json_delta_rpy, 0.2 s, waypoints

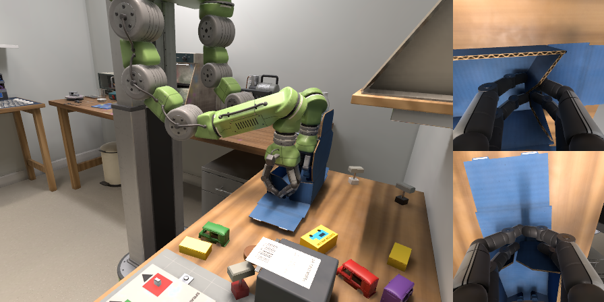R 506 -96 827, 0 -1 -100, -100 2 0, 0, tips 19 -13 141, 18 -2 136, -18 23 145, -18 -24 149. L 517 113 809, 1 1 -100, 3 100 1, 0, tips 17 5 147, 18 -8 144, -18 -4 142, -18 12 145. Base. Camera 732 -762 1199, -49 80 -34, 85 53 3

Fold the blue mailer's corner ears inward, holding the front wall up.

{"right": {"position": {"x": 0.5, "y": 7.9, "z": 1.6}, "rotation": {"roll": 0.8, "pitch": 0.0, "yaw": -0.4}, "grip": 0.25, "thumb": {"thumb_x": 0.0, "thumb_y": -13.3, "thumb_z": 4.8}, "index": {"index_x": 0.0, "index_y": 29.0, "index_z": 10.3}, "middle": {"middle_x": 0.0, "middle_y": 3.1, "middle_z": 1.1}, "ring": {"ring_x": 0.0, "ring_y": -1.6, "ring_z": -3.5}}, "left": {"position": {"x": -3.8, "y": -4.8, "z": -10.9}, "rotation": {"roll": -0.5, "pitch": 0.4, "yaw": 0.1}, "thumb": {"thumb_x": 1.3, "thumb_y": -18.5, "thumb_z": -9.2}, "index": {"index_x": 0.0, "index_y": 14.9, "index_z": -6.2}, "middle": {"middle_x": 0.0, "middle_y": 7.5, "middle_z": -2.9}, "ring": {"ring_x": 0.0, "ring_y": -18.0, "ring_z": -8.0}}, "base": {"forward": -0.1, "left": 0.0, "turn_left": 0.0}}
